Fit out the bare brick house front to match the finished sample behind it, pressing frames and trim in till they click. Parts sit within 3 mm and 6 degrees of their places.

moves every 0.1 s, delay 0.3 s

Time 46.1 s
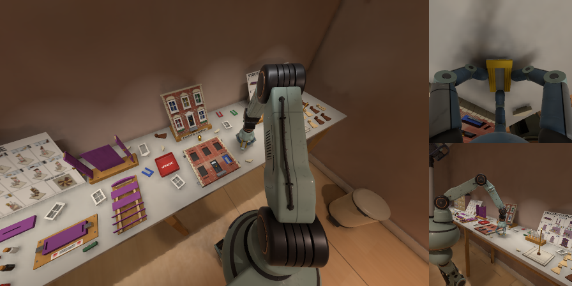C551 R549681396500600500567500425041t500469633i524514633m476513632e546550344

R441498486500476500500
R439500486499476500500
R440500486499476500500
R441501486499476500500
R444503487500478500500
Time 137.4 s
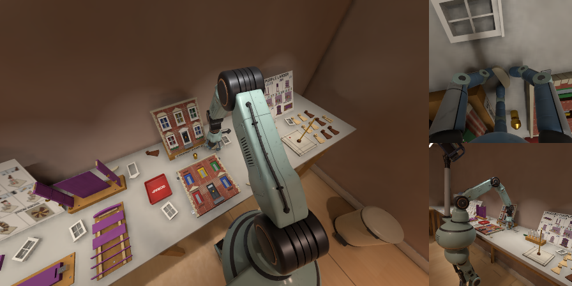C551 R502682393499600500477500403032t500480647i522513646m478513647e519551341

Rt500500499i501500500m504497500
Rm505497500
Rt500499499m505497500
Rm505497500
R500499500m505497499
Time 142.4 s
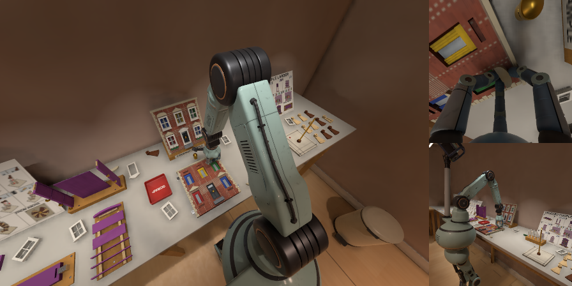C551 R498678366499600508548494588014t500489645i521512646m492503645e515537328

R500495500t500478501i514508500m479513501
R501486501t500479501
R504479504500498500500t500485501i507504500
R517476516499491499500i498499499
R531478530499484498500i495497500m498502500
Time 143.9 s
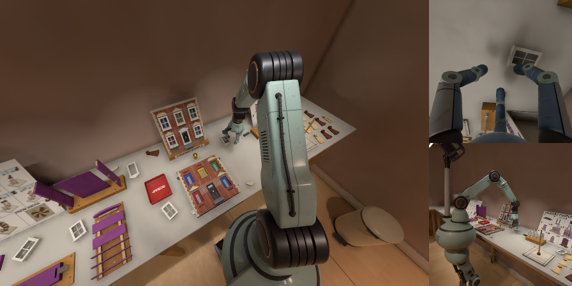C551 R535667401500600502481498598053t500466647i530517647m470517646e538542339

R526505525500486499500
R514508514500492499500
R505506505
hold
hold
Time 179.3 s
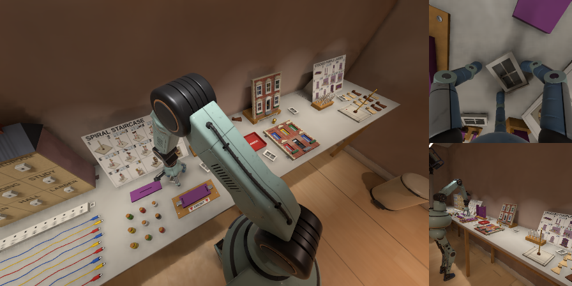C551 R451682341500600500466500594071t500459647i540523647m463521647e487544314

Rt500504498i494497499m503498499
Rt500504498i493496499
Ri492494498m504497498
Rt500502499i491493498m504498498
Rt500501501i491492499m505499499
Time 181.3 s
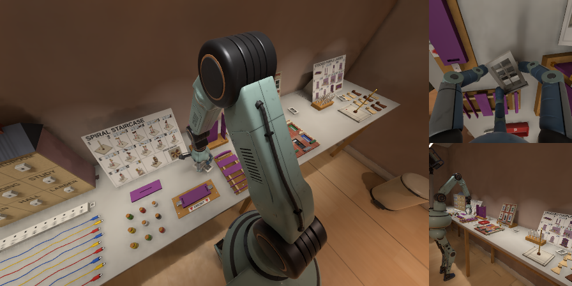C551 R489666352500600500520500598055t500467647i538521647m473514646e513527316

R562502518501526498500
R561502518500526498500
R561503518500526499500
R561503518500526499500
R562502518501525498500
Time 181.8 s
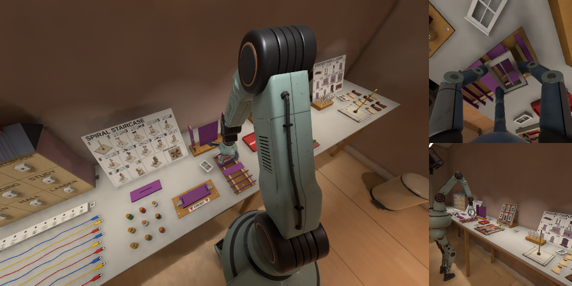C551 R522667362500600500564500577055t500467647i538521647m473514646e530527322

R562503518501525498500
R561503519500526499500
R562502519500526499500
R562502518501526499500
R561503518501526498500
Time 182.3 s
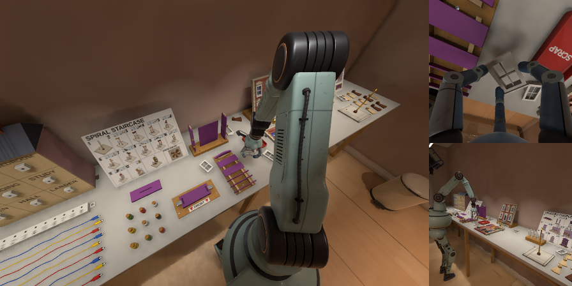C551 R556668371501600500593499537055t500467647i538521647m473514646e548530328

R561503518501526498500
R562502519501526499500
R561502518501525499500
R558503517500524499500
R551504515500521499500
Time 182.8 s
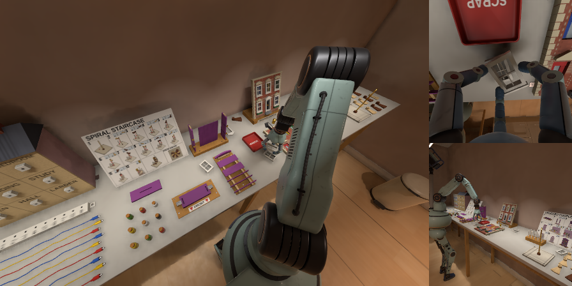C551 R589669381501600499599499488055t500467647i538521647m473514646e566538332

R532508510501513499500
R513512504501506499500
R503509501
hold
hold
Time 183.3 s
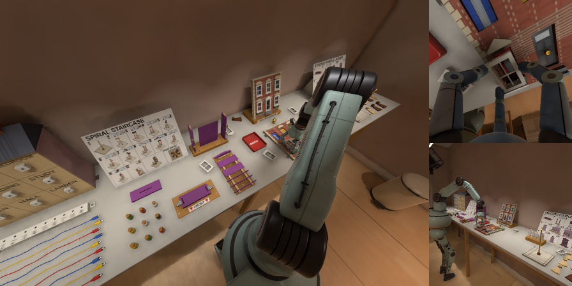C551 R617672389501600499587498450055t500467647i538521647m473514646e581550335

hold
R498501502501500500500
R498502503502500501500
R499506502
R500509500501500501500
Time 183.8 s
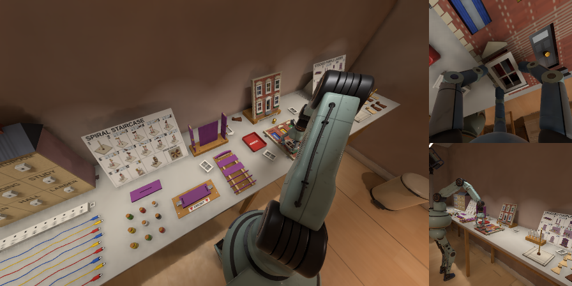C551 R618674389502600500586498449055t500467647i538521647m473514646e582551336

R500508500
R500505500
R500503500
R500502500
hold
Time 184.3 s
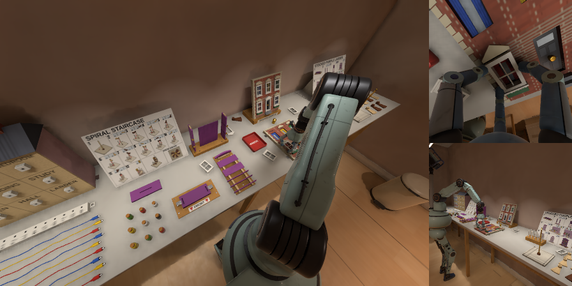C551 R617677390501600502586500449055t500467647i538521647m473514646e583553337

Rt500501499i499501500m499503501
Rt500502498i499501499m499505501
Ri498501499m498507501
Rm498505501
R500502500t500500501i499499500m500501500
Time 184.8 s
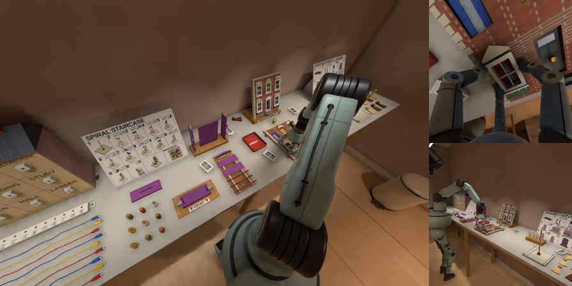C551 R617678390501600502586500449056t500467647i539522647m473514646e583554337

Rt500498501i501499501m500499500
Rt500495501i503500501m497500500
R501500500t500494500i504502500m495502500
R500498500t500481500i514508500m481511501
R500495500t500484500i512507499m480513500
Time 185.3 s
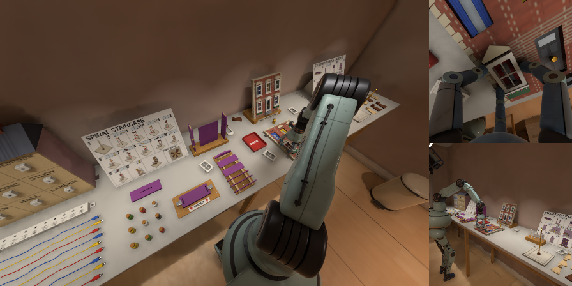C551 R617678390501600501586500449058t500466647i540523647m472515646e583554337

R499487501t500489500i505503499m488508500
R495480502500499500500i496498500m497503500
R481477509500494500500i493496500
R466478517499488500500m502499500
R455486523499484500500
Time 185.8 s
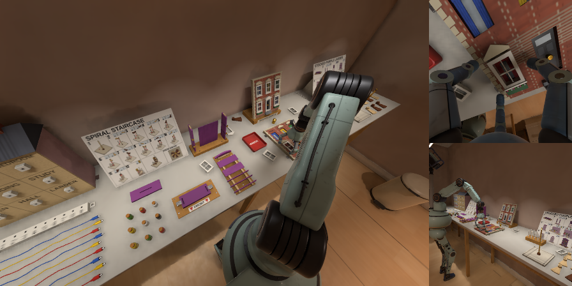C551 R617674390501600502586500449092t500449647i551529647m454526646e583552336

R450495526500482500500
R448501527500482500500
R447502527499482500500
R447503526499481500500
R448503526500481500500
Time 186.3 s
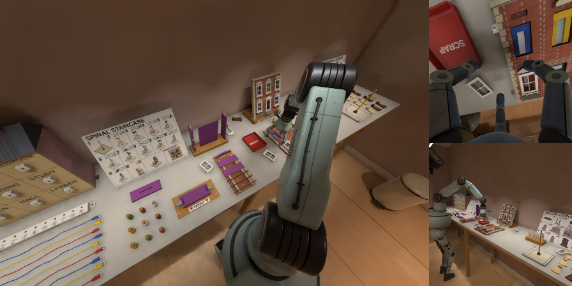C551 R595666401501600501596500473086t500449647i545526647m456525647e571547338

R448503527500482501500
R449502527500482501500
R449502526500482500500
R448502526500482500500
R448503526500482501500
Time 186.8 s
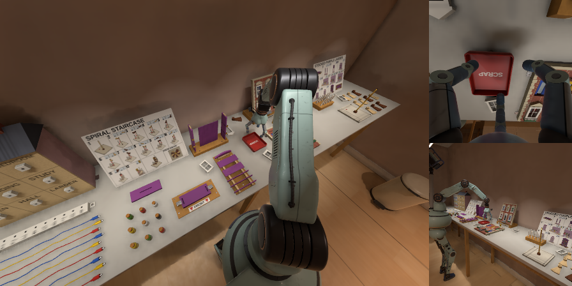C551 R566668416501600500600499508086t500449647i545526647m456525647e556553346

R448503526500482501500
R452503524500483501500
R457503521501485500500
R472505515501490500500
R486507508500495501500
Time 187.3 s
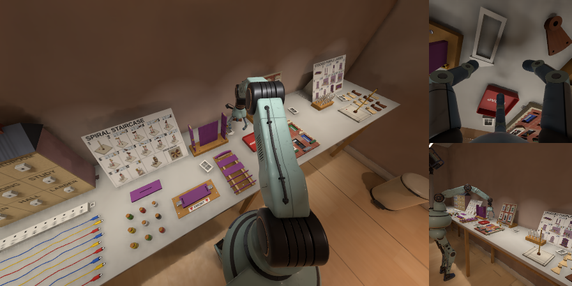C551 R538669430501600499591500542086t500449647i544526647m456525647e541566352

R495506503
hold
R500499500501500500500
hold
R500500500
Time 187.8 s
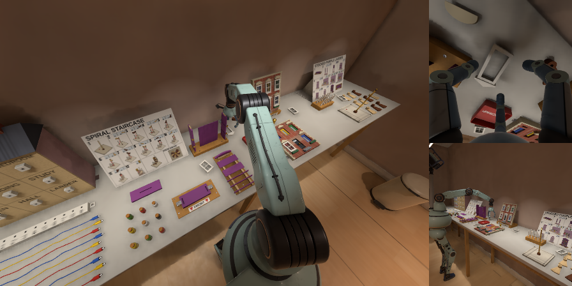C551 R527672436500600499584500554086t500449647i544526647m456525647e535578355

hold
hold
R501507501
R501514501
R500519501
R500520501
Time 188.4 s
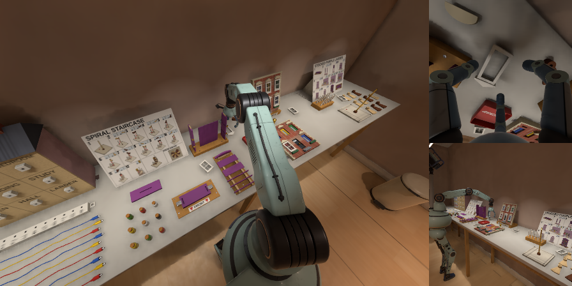C551 R527671436500600500584500554086t500449647i544526647m456525647e535577355

R500516500
R500510500
R500504500500500501500
hold
hold
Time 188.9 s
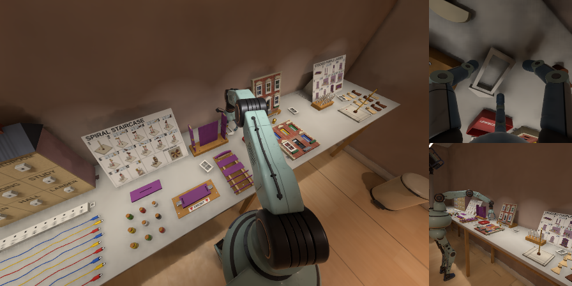C551 R527680436500600500584500554086t500449647i544526647m456525647e535584357

hold
Rt500508500i485491500m515492500
hold
Ri486492500m514492500
hold
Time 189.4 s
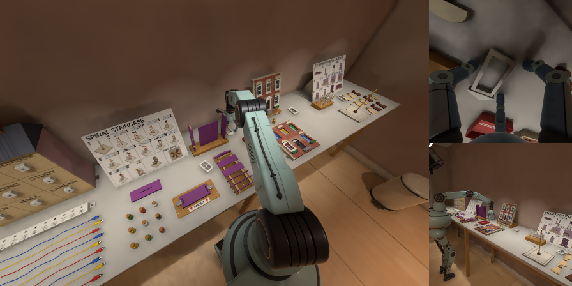C551 R527681436500600500584500554086t500449647i544526647m456525647e535584357

Rt500502500i494497500
Rt500503500i494496499m504497500
Rt500505499i493495498m505496499
Rt500506499i495495498m505495499
Rt500507498i497495498m505495498
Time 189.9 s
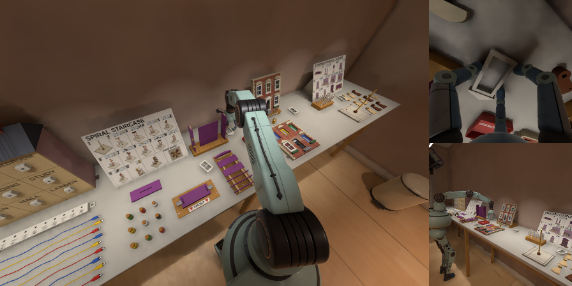C551 R527681436500600500584500554058t500455647i528517647m471517647e535584357

Rt500508498i500496498m504495498
Rt500509498i502497499m503495498
hold
R500499500
R500492500
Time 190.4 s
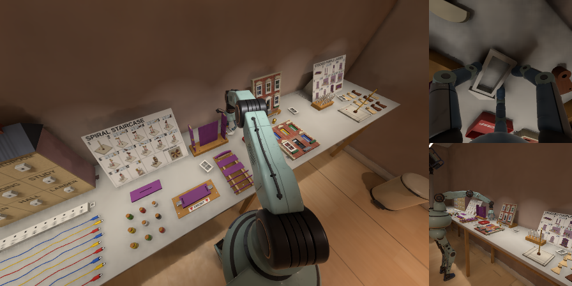C551 R527682436500600500584500554054t500456646i526515646m474516647e535584357

R503484499500498500500
R515475494500488500500
R529470489500476500500
R542478485500467500500
R551490481499461499500
R554496480499458499500
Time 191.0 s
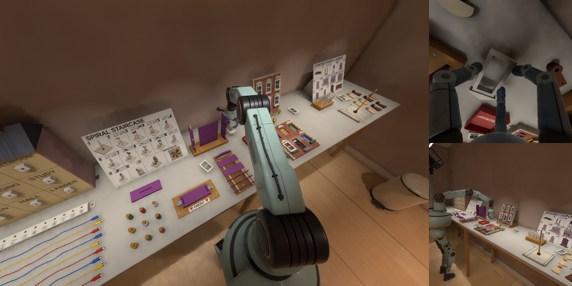C551 R530675435500600500580500560055t500456646i527516646m474517646e537578355

R554497481500457500500
R554497481500457500500
R554497480500457499500
R554498479500457499500
R553497480500457499500
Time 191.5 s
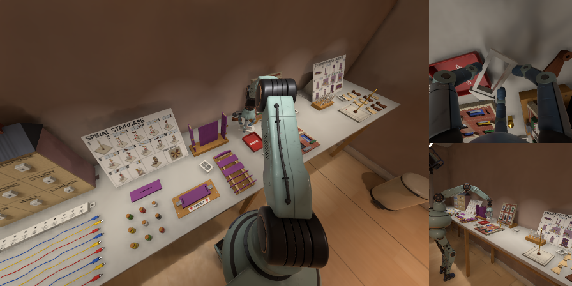C551 R557669425499600500519500598055t500456646i527516646m474517646e550562351

R554497480499456499500
R553497481499457499500
R554497481500457500500
R554497480500458500500
R554497480500457499500
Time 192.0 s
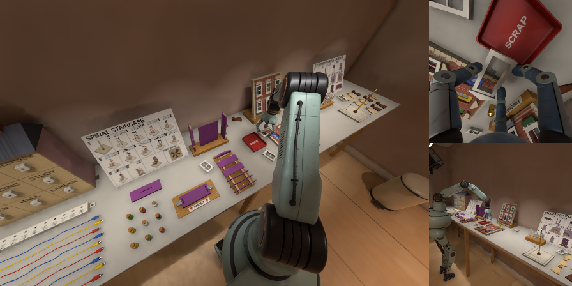C551 R586667414499600500441499580055t500456646i527516646m474517646e565556345

R554497480500456499500
R554498480500457499500
R552500480501458500500
R544507484501465500500
R535515488500472499500
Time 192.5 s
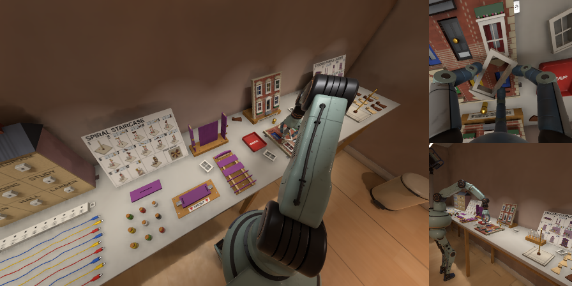C551 R616665403499600500401499511055t500456646i527516646m474517646e581556340

R519519493500484499500
R506518497500494499500
R501510500
hold
hold
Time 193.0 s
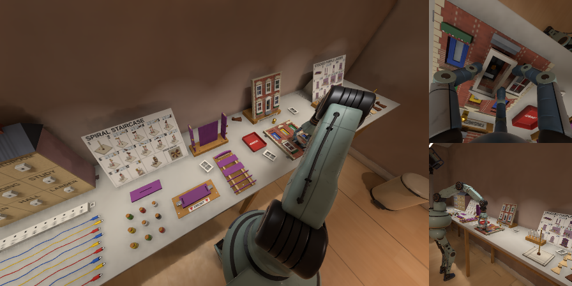C551 R637671395498600500411498455055t500456646i527516646m474517646e593563336

hold
R498502501500501499500
R498504503
R499507503
R500509501
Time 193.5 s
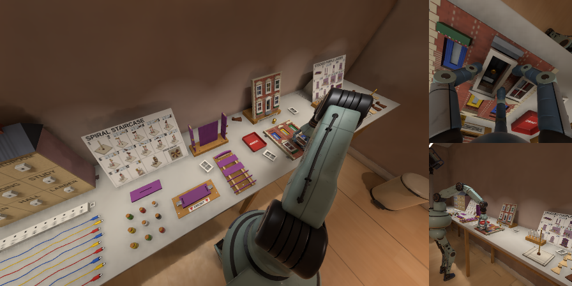C551 R638673395499600500411499454055t500456646i527516646m474517646e594564337

R500508500
R499505500
R499503500
R500502500
hold
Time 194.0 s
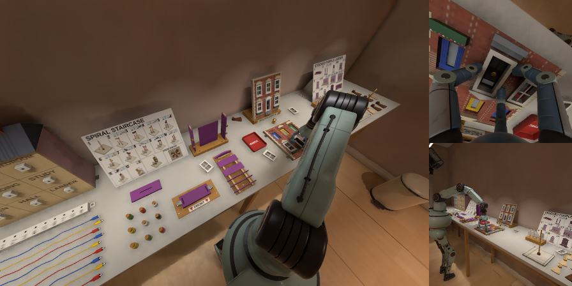C551 R637677396500600500411500455055t500456646i527516646m474517646e594567338

hold
R500501500t500501501i501501501m498499501
Rt500501500i500500501m499500500
Rt500499500i501500500
R500500500t500498500i503501500m497502500
R500498500t500496500i505503500m495502500
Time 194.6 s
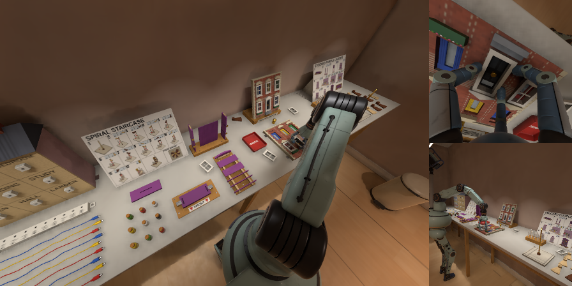C551 R637678396500600500411500455056t500455647i527516646m474517646e594567338

R500495500t500490500i515508500m483509500
R500491500t500493500m486507500
R500488500t500499500m490505500
R500488500t500505500m496501500
R500490500
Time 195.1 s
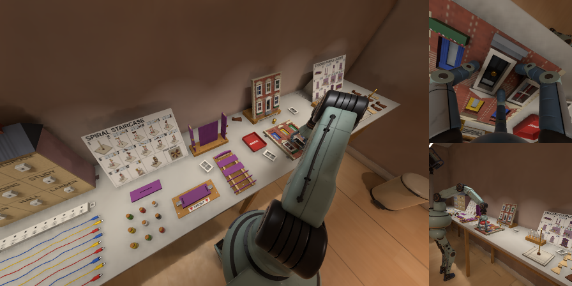C551 R637676396500600500411500455074t500448647i536521646m464522647e594567338

R500494500500501500500
hold
R500500500500500500500
hold
R500499500t500506500i495497501m505497500
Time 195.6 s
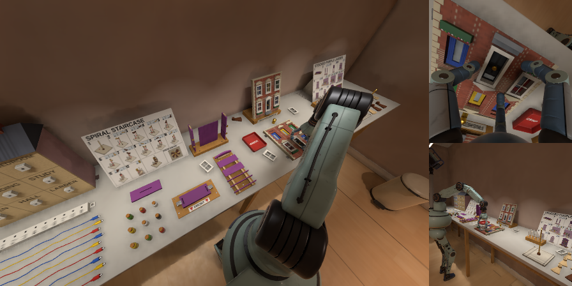C551 R637672396500600500411500455081t500451647i542524646m458524646e593563337

R500494500t500512500i489494501m510494500
R500488500t500512500m510494500
R501486500t500504499i494497499m506497499
R501487500t500515496i481489494m519489494
R500492500t500505499i494497499m505497499
Rt500514497i484491495m515491496
Rt500494502i508504503m493504503
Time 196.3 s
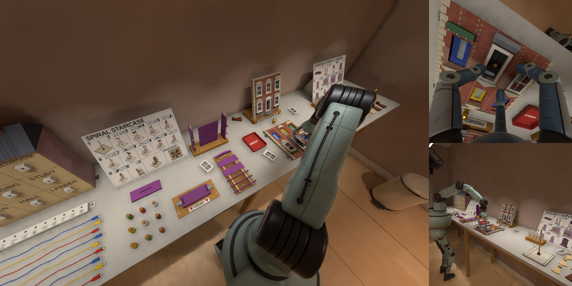C551 R637667396500600500411500455059t500463647i533519647m467519646e592561336

hold
hold
hold
B508505500
B521513500
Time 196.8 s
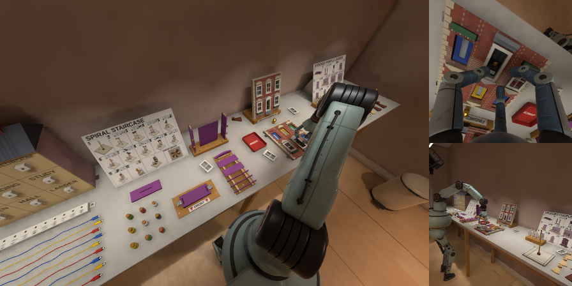C551 R637665396500600500411500455045t500468646i526515646m474515646e592560336

R497500502500500500500 B531520500
B534522500
B528518500
B515510500
hold
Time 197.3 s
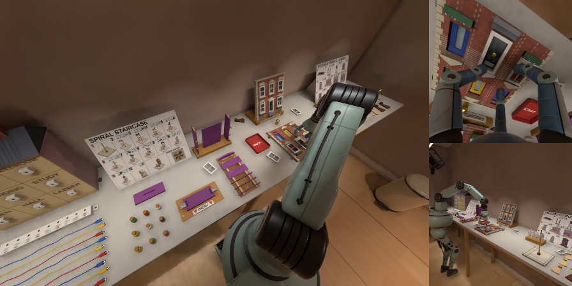C551 R637665397500600500411500455054t500465647i531517647m470517646e591560336

hold
hold
hold
hold
hold
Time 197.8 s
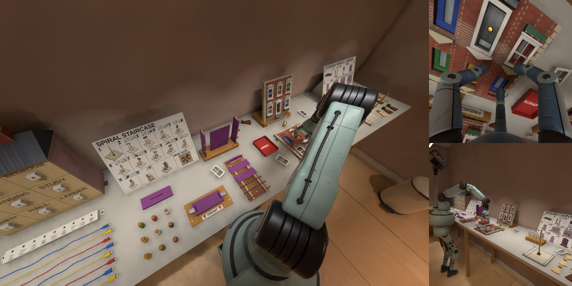C551 R637666396500600500411500455054t500465647i531517647m470517646e592560336

hold
R497494502500502500500
R491486507500505500500
R480479515500512500500
R469475522500519500500
